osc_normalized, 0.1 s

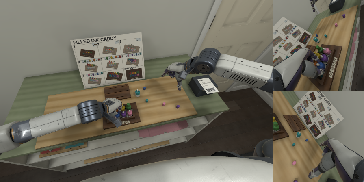R 502 -286 965, 0 0 -100, 91 42 0, 71, tips 15 -12 123, 16 106 124, 6 43 76, -10 40 66, -22 39 59. L 426 20 870, 1 0 -100, -76 65 -1, 12, tips 16 -28 125, 16 -65 125, 6 -44 63, -10 -43 56, -22 -42 51. Base. Camera 122 -16 1448, 59 -13 -80, -22 -98 0

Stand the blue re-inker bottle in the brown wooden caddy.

[0.000, 0.000, 0.000, 0.000, 0.000, 0.000, -0.50, 0.000, 0.000, 0.000, 0.000, 0.000, 0.000, 0.000, 0.000, 0.000, 0.000, 0.000, 0.000, 0.000, 0.000, 0.000, 0.000, 0.000, 0.000, 0.000, 0.000, 0.000, 1.00, -0.003, 0.042, 0.008, -0.007, -0.039, 0.011, 0.000, 0.000, 0.000, 0.000, 0.000, 0.000, 0.000, 0.000, 0.000, 0.000, 0.000, 0.000]
